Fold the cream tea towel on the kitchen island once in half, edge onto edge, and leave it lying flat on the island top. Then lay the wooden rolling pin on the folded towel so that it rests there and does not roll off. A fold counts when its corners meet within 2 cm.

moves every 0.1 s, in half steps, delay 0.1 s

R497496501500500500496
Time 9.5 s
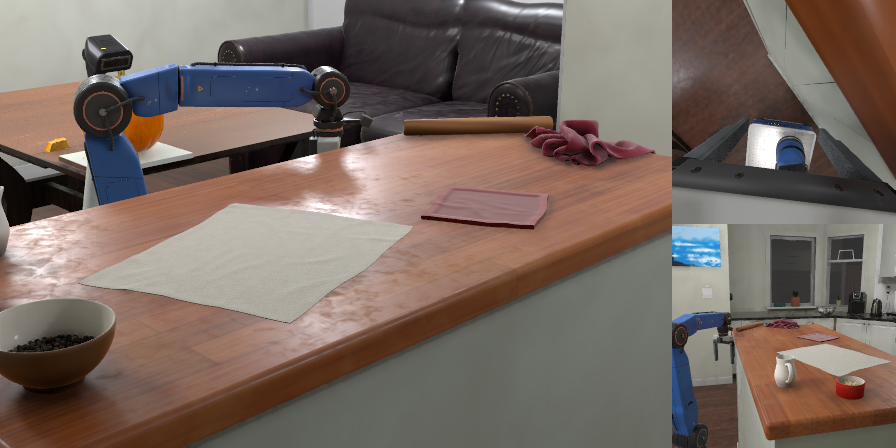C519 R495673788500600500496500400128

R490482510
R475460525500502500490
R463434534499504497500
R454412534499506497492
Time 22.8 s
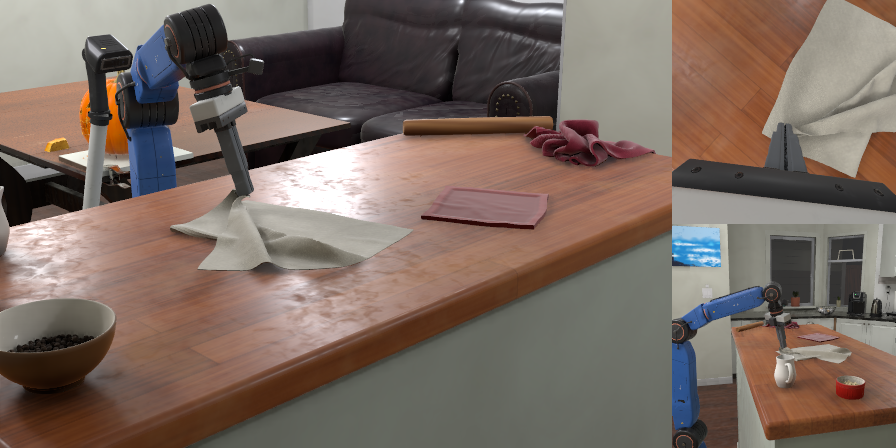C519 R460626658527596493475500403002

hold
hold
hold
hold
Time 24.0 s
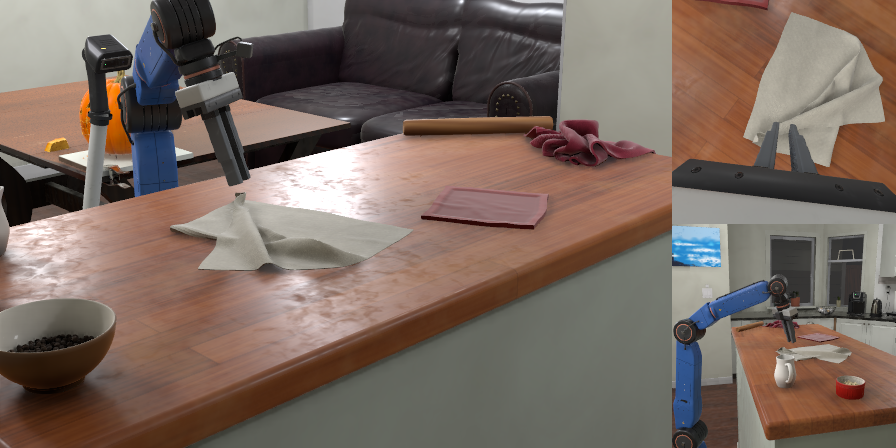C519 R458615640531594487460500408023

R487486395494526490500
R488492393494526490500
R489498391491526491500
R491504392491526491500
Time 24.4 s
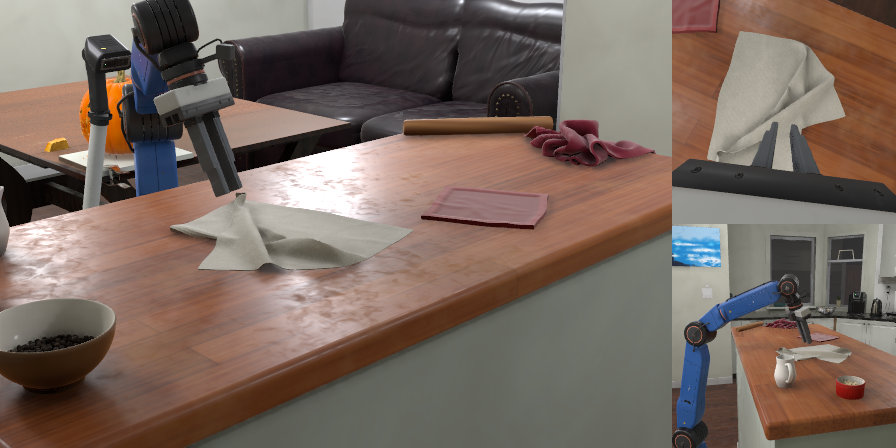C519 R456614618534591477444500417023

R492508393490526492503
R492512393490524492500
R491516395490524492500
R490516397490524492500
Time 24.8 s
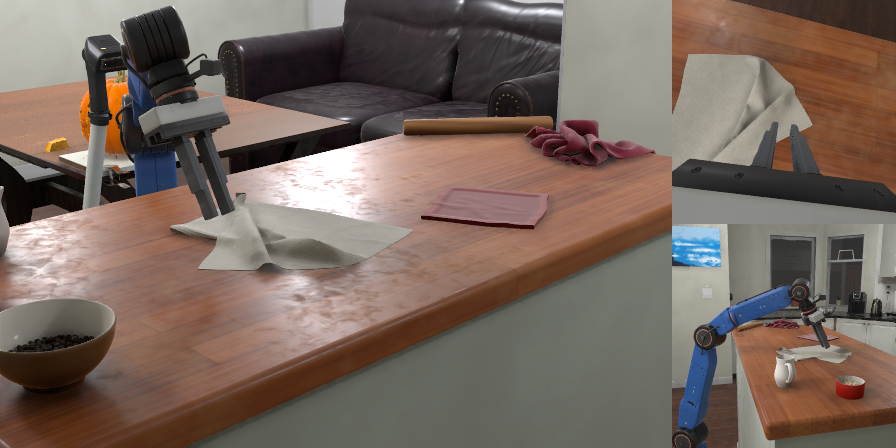C519 R455617595534588467430500428023

R493514405491522495500
R495510426493516496500
R496506452495512497500
R496498477
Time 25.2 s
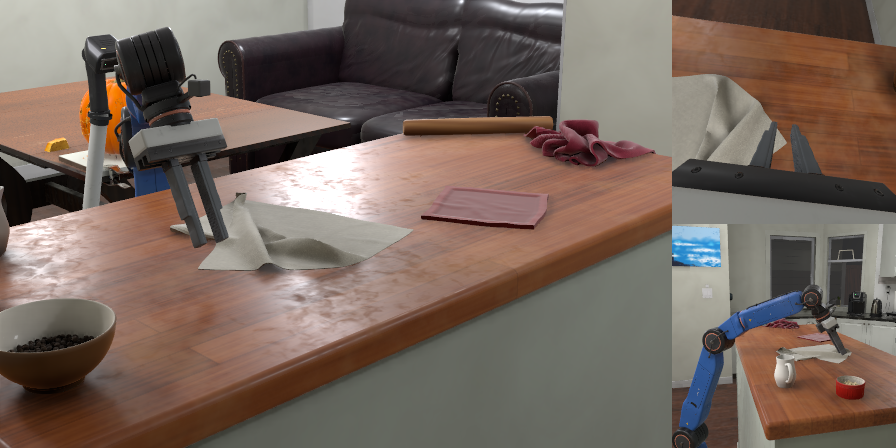C519 R455620580532586460423499437026

R498498492
hold
R499494502498500499500
R498494504
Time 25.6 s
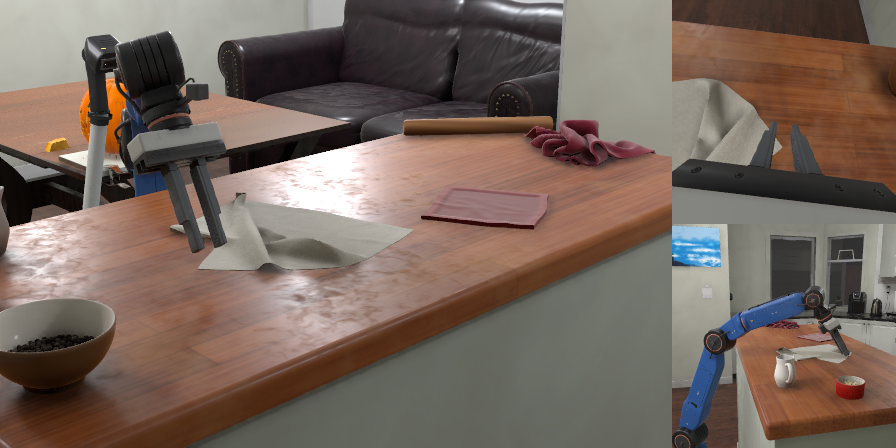C519 R454621578532585458421499438026

hold
R497498505502500501500
R496508520509500505500
R495522538514500508500
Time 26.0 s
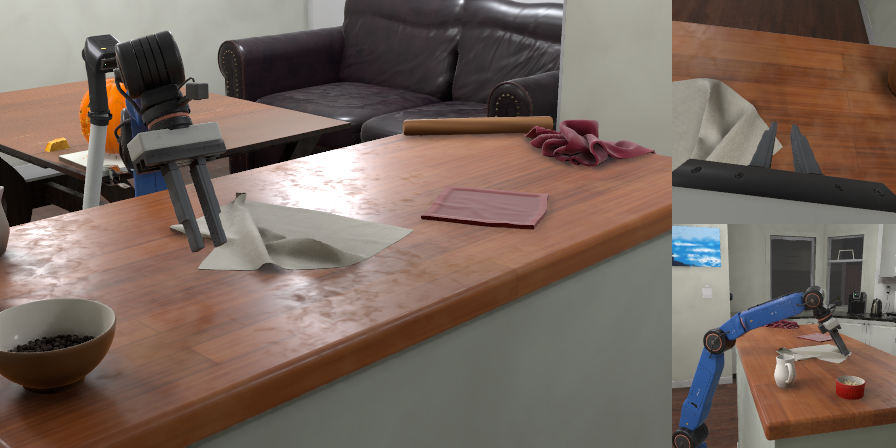C519 R454621579531586460421499438026

R496530537511500508500
R497534521508500507500
R498532508
R496522503
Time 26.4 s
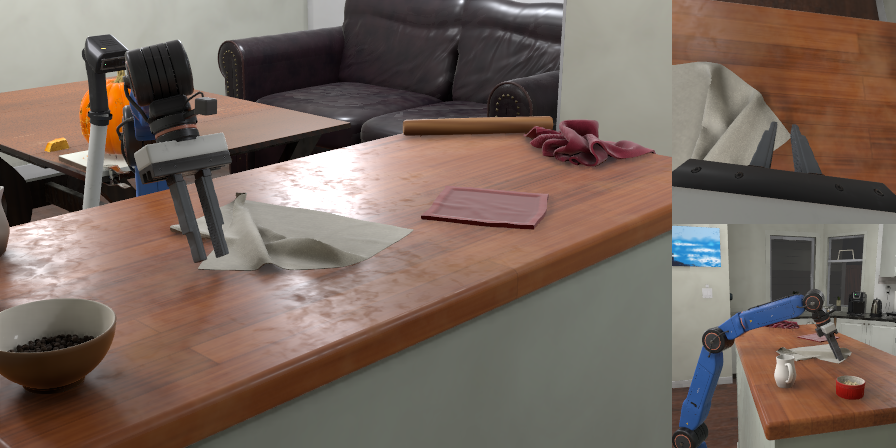C519 R454629584527590466421500438026

R496508503
R497506501500500500497
R498506499500500500496
R498506499500500500509
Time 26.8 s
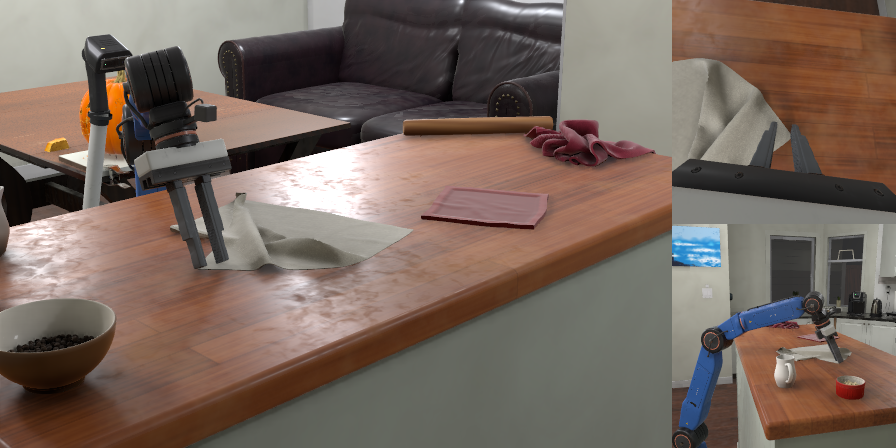C519 R454629584527590465421500438026

hold
hold
hold
hold
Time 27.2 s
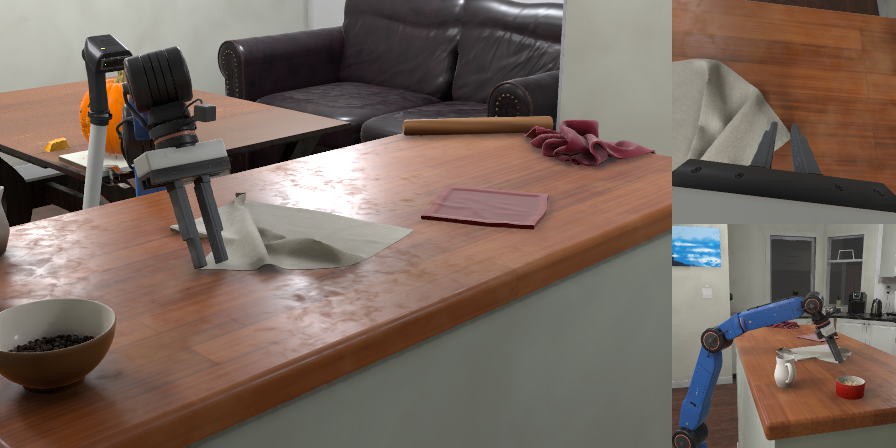C519 R454629584527590465421500438025

hold
R501504503502500501490
R503502504502500501490
R508502507500500500490
R510502510500500500500
R509502509500500500493
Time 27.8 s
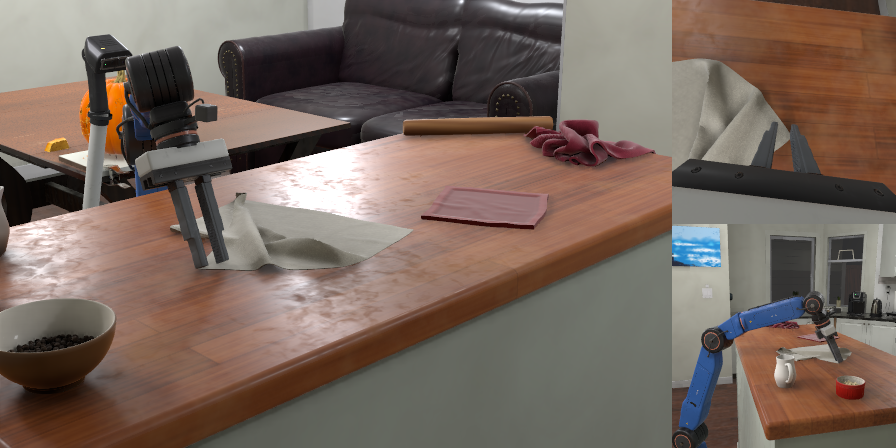C519 R455629585527590465421500438015

R508502507500500500493
R504502505500500500493
R501502503500500500495
hold
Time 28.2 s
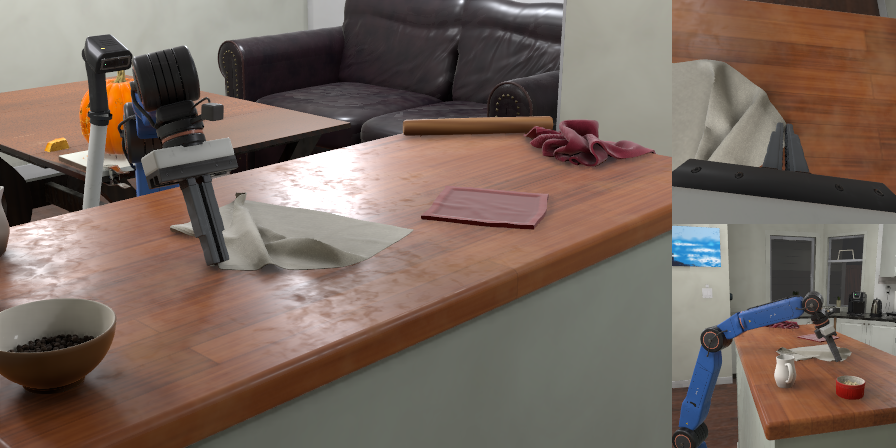C519 R456629586527590465421500438005

hold
hold
hold
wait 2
R516484513500502500500
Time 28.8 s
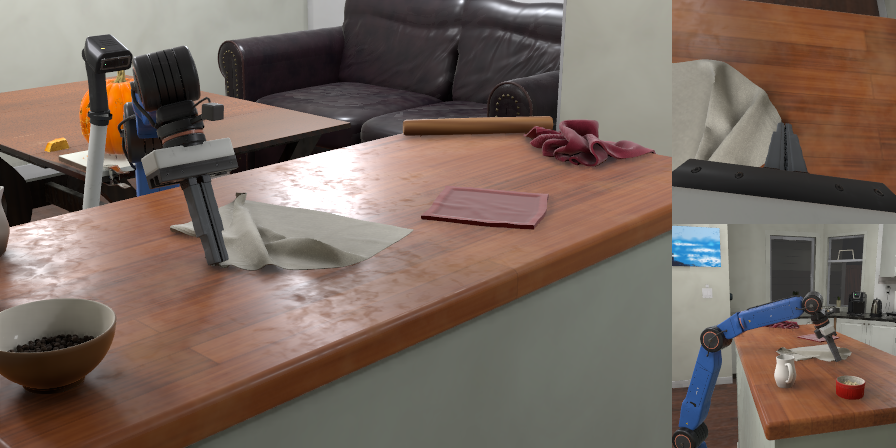C519 R456629586527590465421500438002

R536466526500506500500
R554448543498510499500
R565442552497512496500
R575448559497514496500
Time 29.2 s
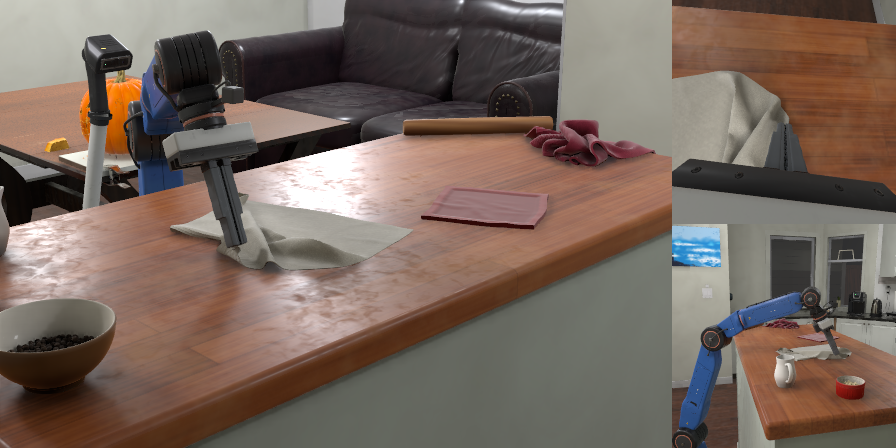C519 R466621593525589463417500444002

R580462562496516498500
R583470561495516497500
R586476559496516495500
R589482553497516496500
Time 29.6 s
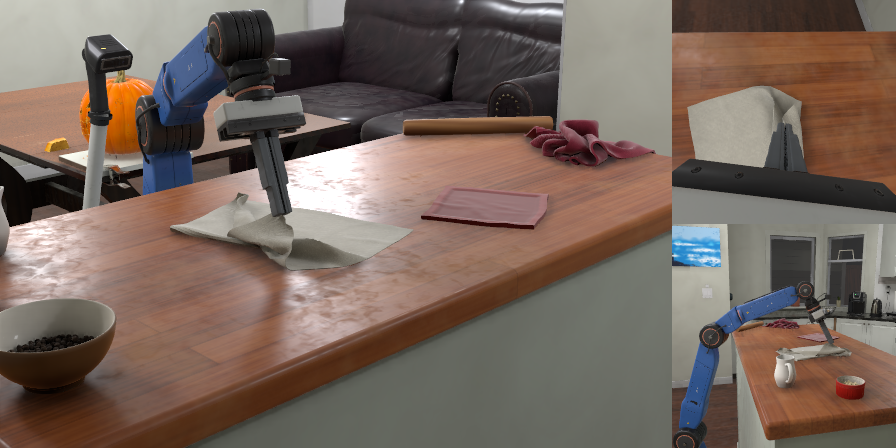C519 R484615605522588457411500454002

R592486548496518498500
R596492541495518497500
R599494536495518497500
R598496533495518497500
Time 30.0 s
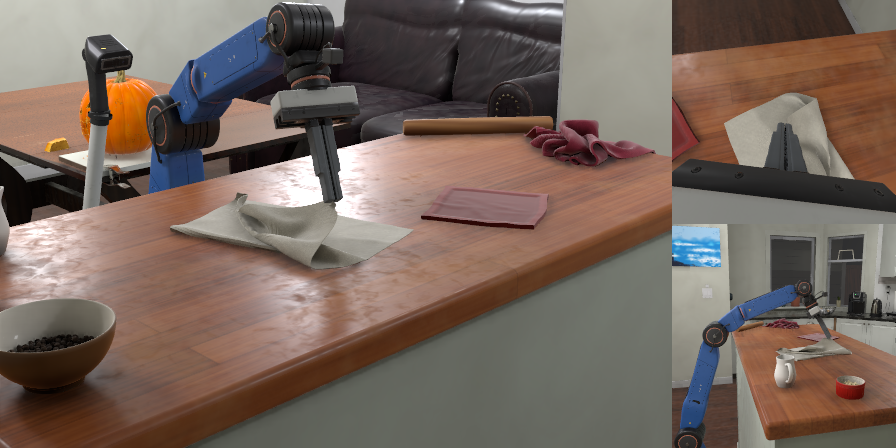C519 R504614614517586452406500466002

R593498530496516498500
R572496523496512498500
R548498517498508499500
R522496510499504497500
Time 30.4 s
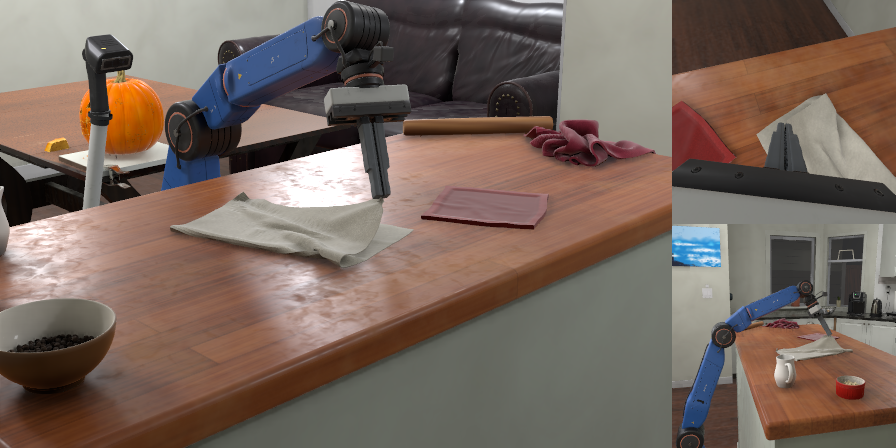C519 R519615619513585449403499475002

R509496505
hold
hold
hold
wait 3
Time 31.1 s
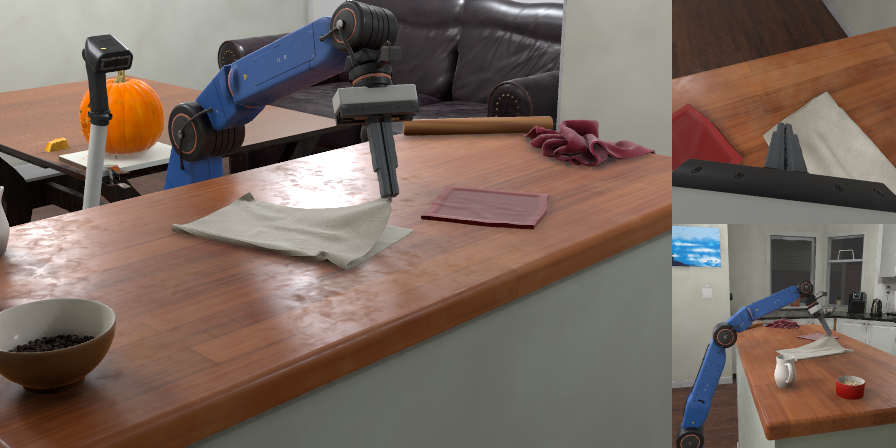C519 R521615619514585449403500475002

R496494500
hold
hold
hold
R510510508
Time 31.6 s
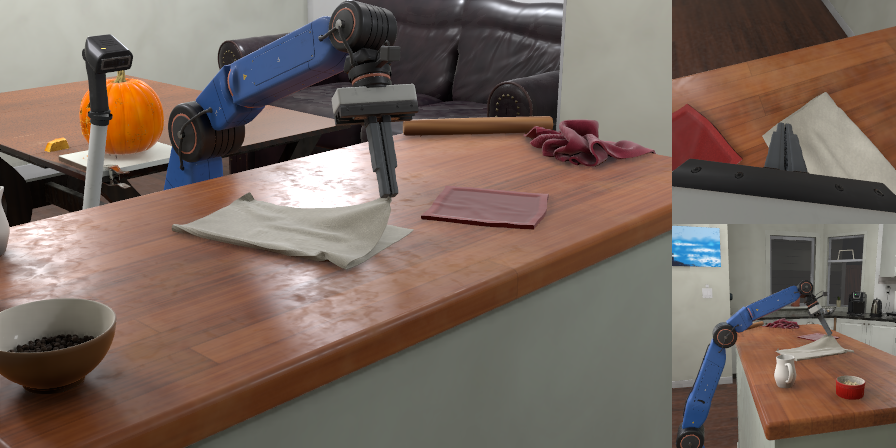C519 R521615619513585449403500475002

R519526511499502502500
R519540511
R513546509
R505542507
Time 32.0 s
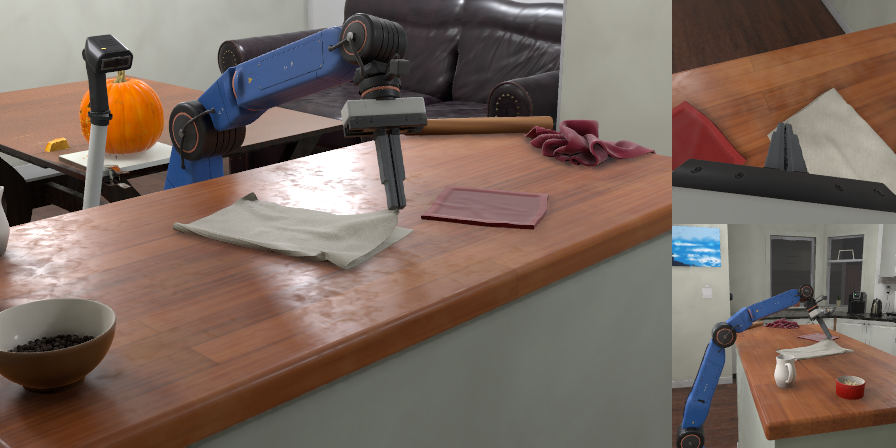C519 R524623620512585449403499476002

R503530506499500497528
R501514503
hold
hold
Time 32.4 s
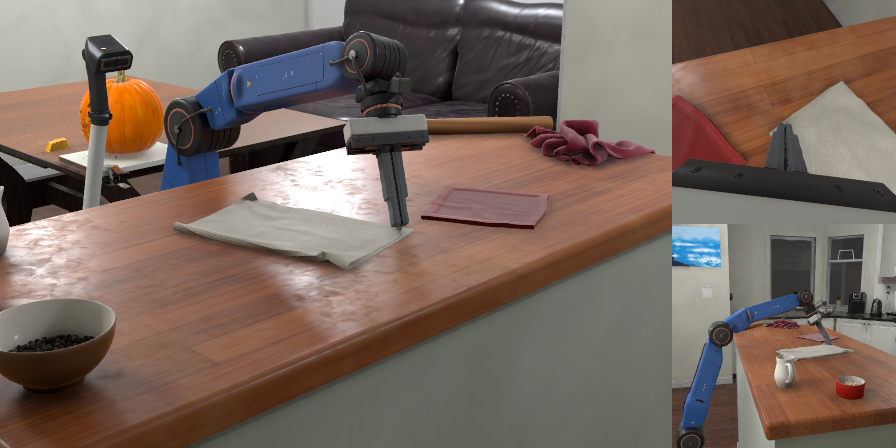C519 R525628621513585448403500476002

hold
hold
R501496503
R513496505
R527496508498500499500
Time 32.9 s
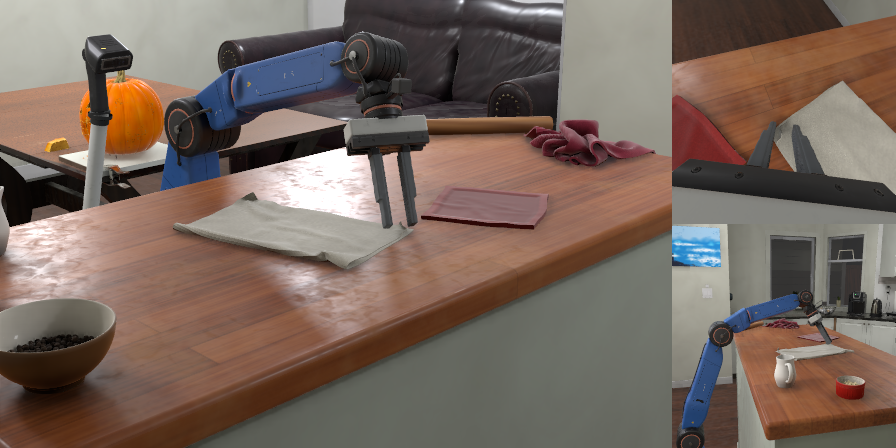C519 R526628621513585448403500476030

R536494509496500498500
R537492511
R532494508497500496500
R524498506
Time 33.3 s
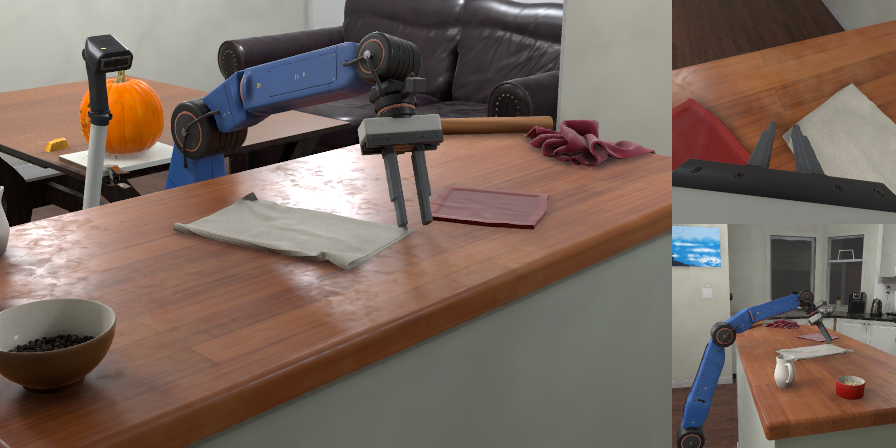C519 R533628622514584447403501476030

R513504505
R505512503
R499508502
R496500503
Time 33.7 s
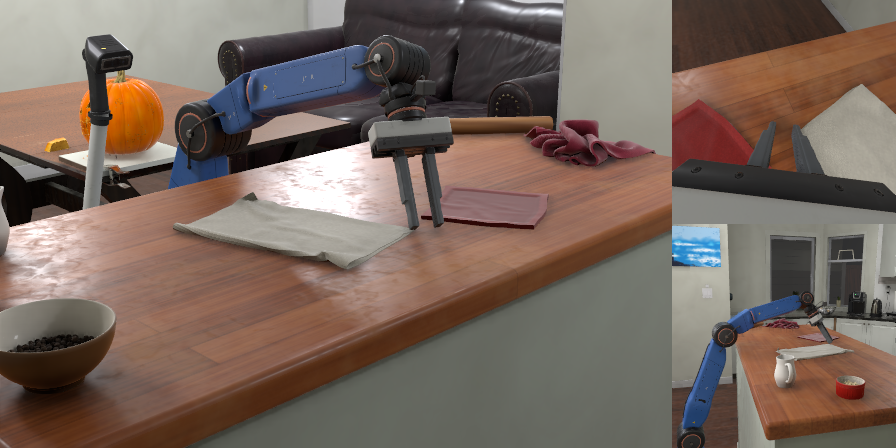C519 R536629623515583446403502476030

R493478505498500499500
R484452509497500496494
R459438521497498496500
R435442531499498497486
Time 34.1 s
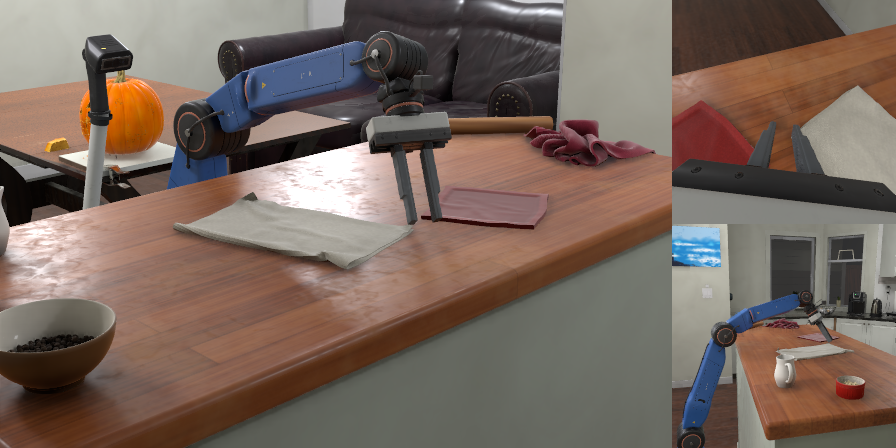C519 R534624624516582445403502476030

R414456540502498501500
R404474543503498504493
R399486543504498505500
R397488546504498505500
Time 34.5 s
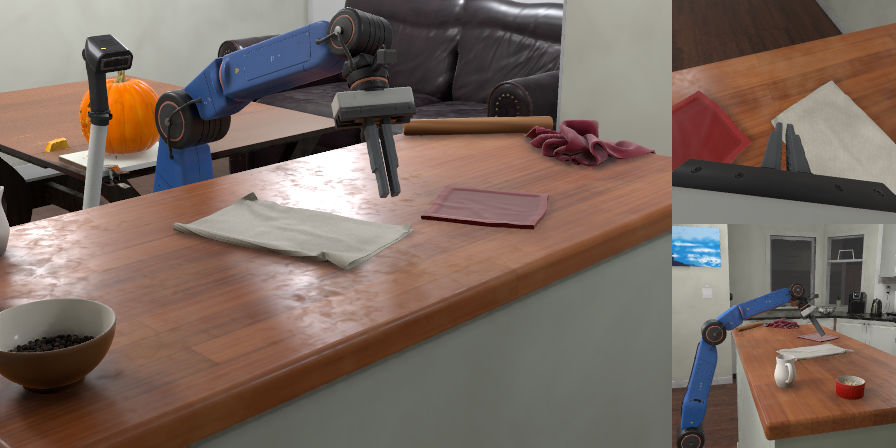C519 R516617631516583446403502474008

R398492544
R399494547505500503492
R401496548505498503500
R401498548505498503500
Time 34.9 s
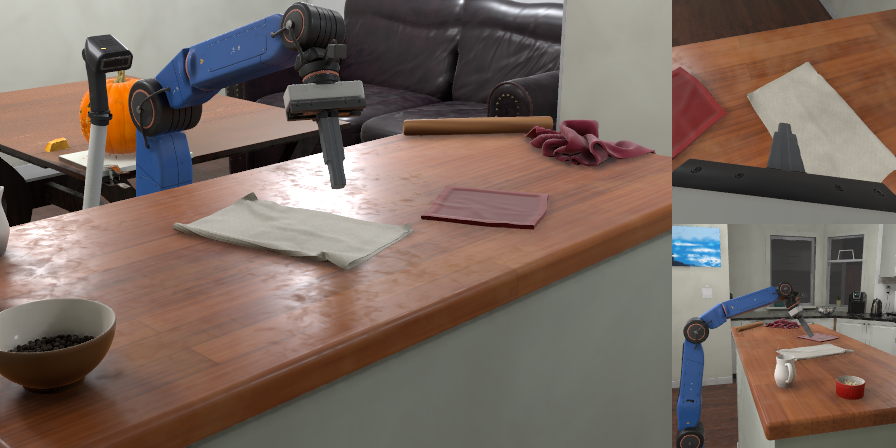C519 R496616640515585449404501473000

R400500553
R403504552504498502500
R404504550
R411504547504498502500
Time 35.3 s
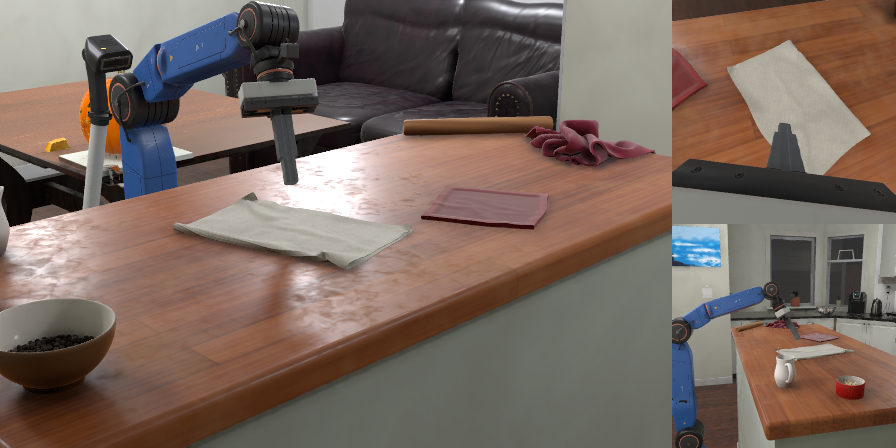C519 R476617650515586451404501471000

R429502538
R452502526
R474500513
R489498508
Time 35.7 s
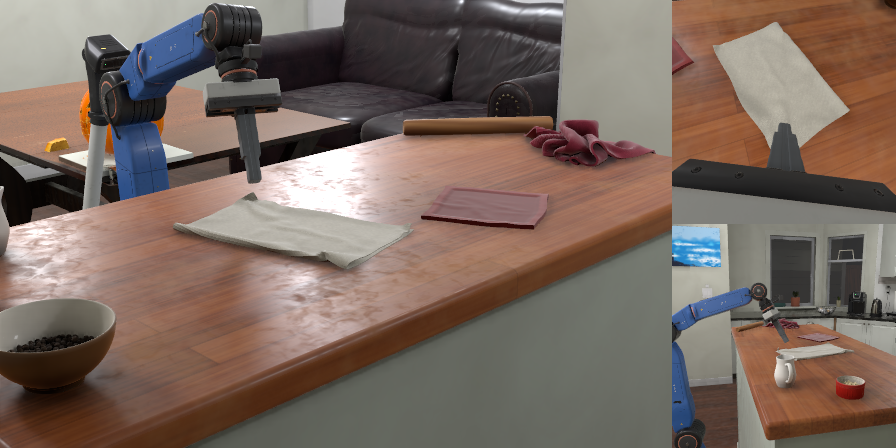C519 R463619656515586452404500470000

hold
hold
hold
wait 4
R503508504511500504500
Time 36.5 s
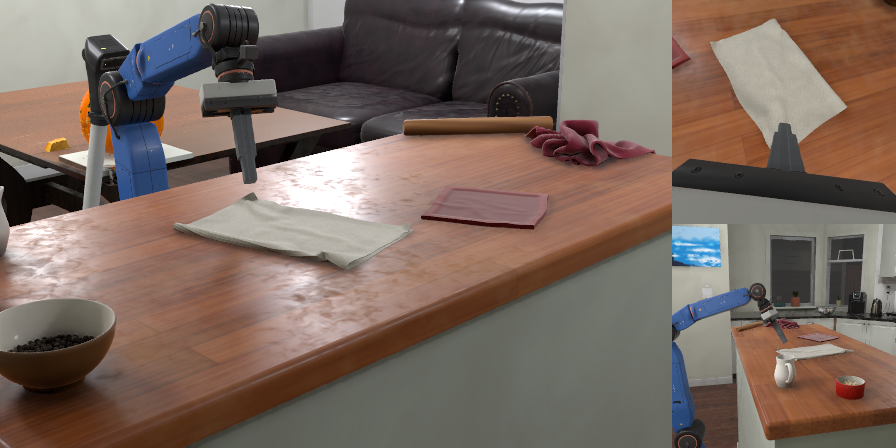C519 R462619657515586452404500471000

R504522505523500508500
R507534504534500509500
R505534507535500510500
R500528521529500509500
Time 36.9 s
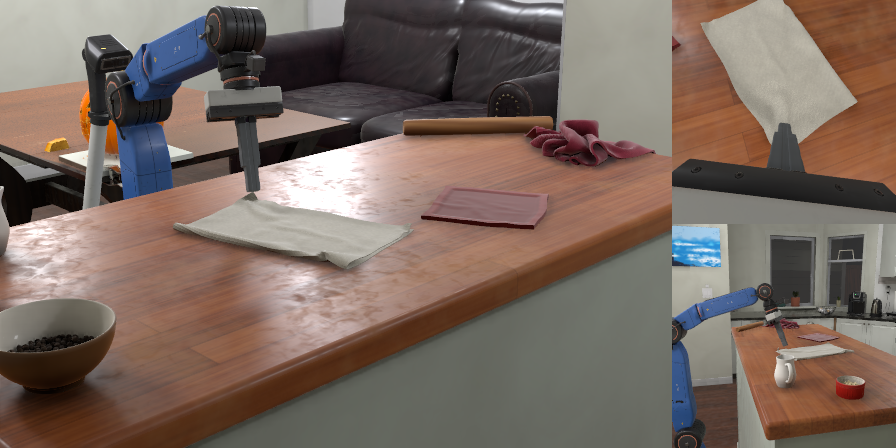C519 R464625657509595470404500471000

R494520536521500507500
R489508544511500504500
R491502536
R491496529
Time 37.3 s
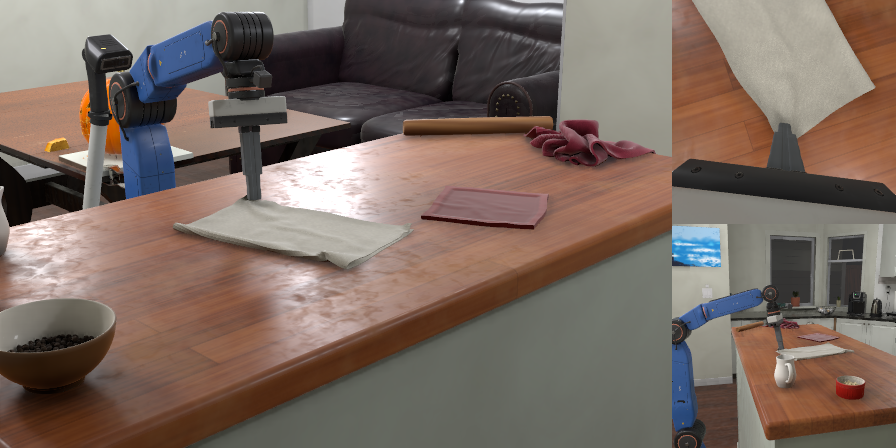C519 R463628665506598480404499471000

R493498521
R495506513
R496512507
R496508503
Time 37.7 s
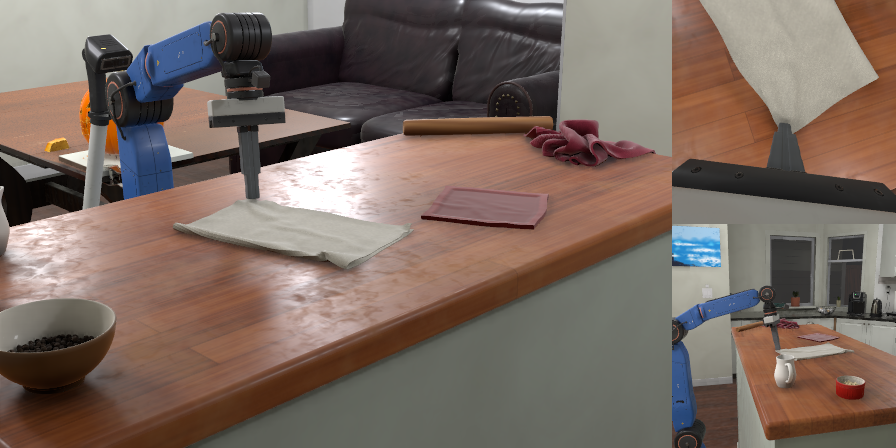C519 R462630667506598480404499470000

hold
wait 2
R501474503501500498512
R505446507501498498526
R523432529500492500500
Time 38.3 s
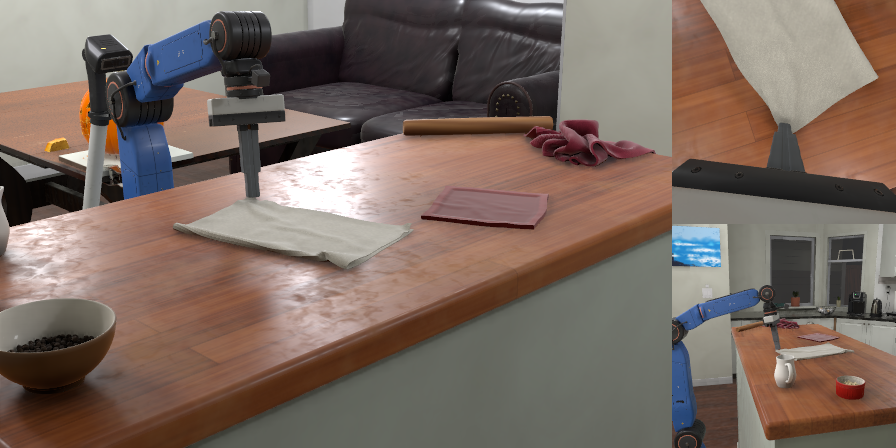C519 R463625668506598480405500470000

R546436553498484499533
R564452571498478499500
R572468581498476499507
R577476583496474498500
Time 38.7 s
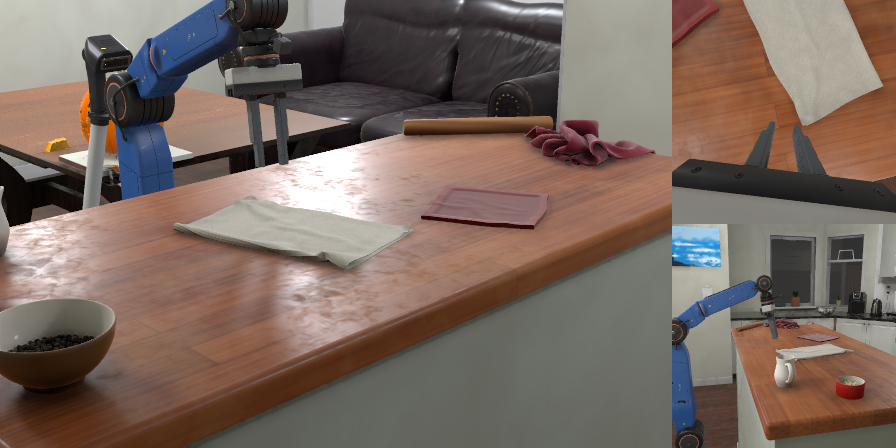C519 R475616680509598480410499457040

R577478583497474496507
R576478585499474497500
R578480586499474497506
R580480587499474497500
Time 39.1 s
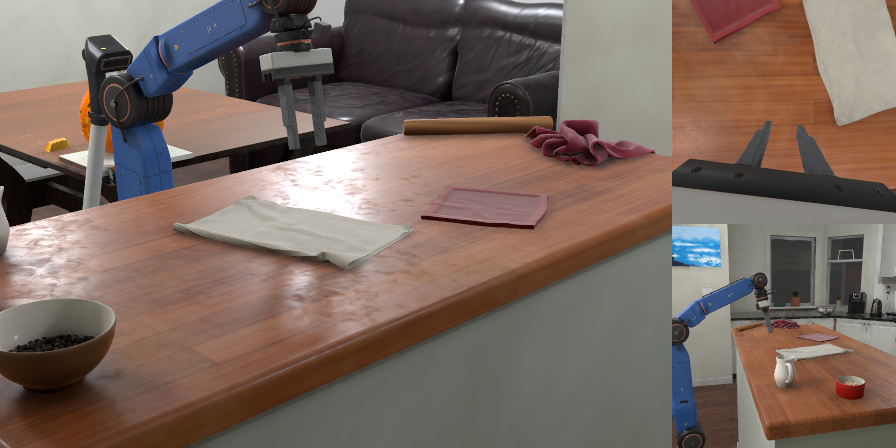C519 R491612698513597480419499442053

R578480586500474496506
R579484584500472496500
R578486586500472496504
R580488587499472497500
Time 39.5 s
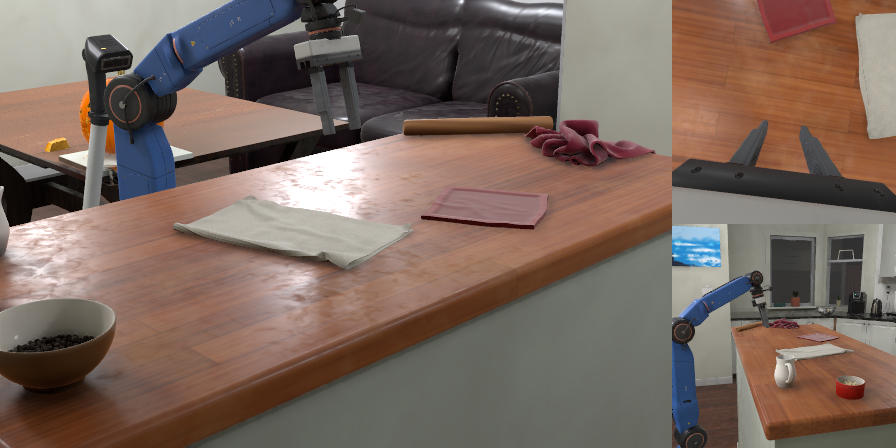C519 R507609715518597481431499427063

R580490587499474497503
R580492587500474496500
R580496587500474496503
R579498589500472496500
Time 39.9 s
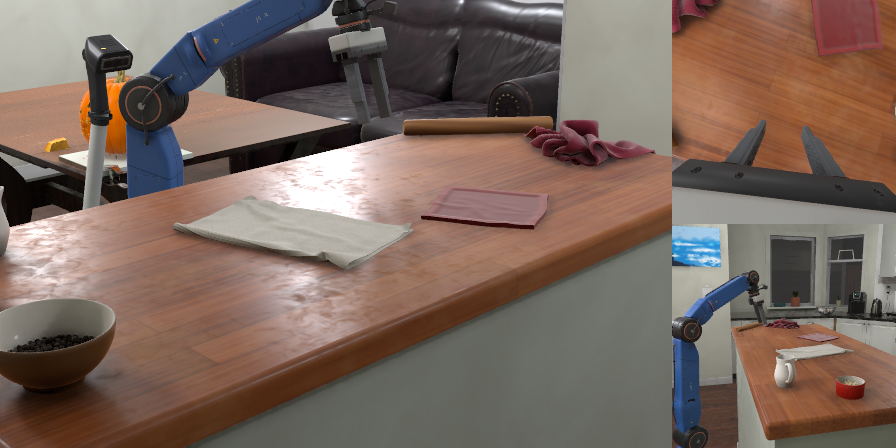C519 R523608733523596484446499416069

R579500589500472496500
R577500588502472496500
R580504587501474498500
R580508587499474497500
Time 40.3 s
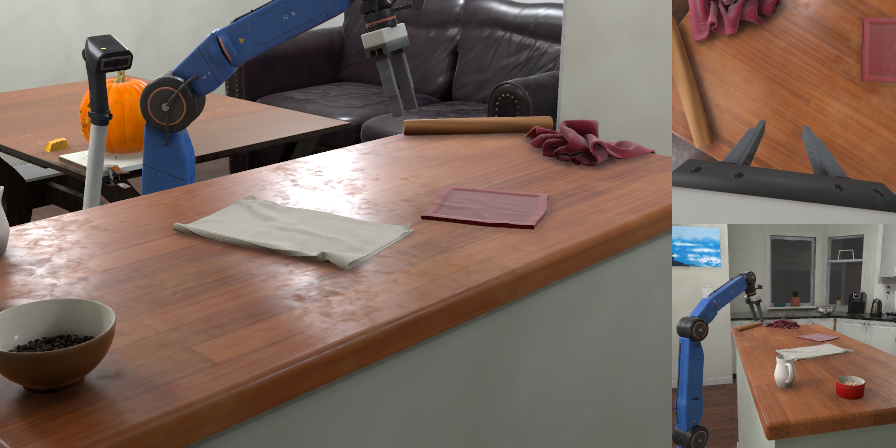C519 R540608751527596489463499407069

R577508588500474496500
R575508589500474496500
R577510588502474496500
R577510588502472496500
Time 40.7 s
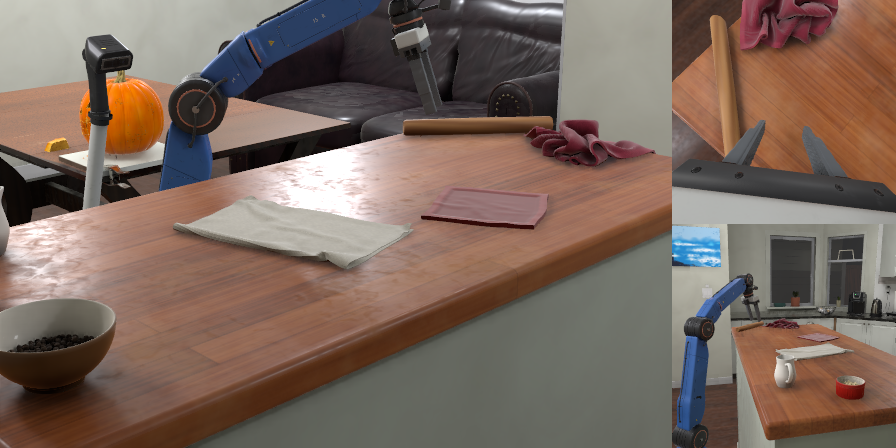C519 R556611769530595493481499402069

R575510587500472496500
R574510586500474496500
R571510582502476496500
R556508565502482496500
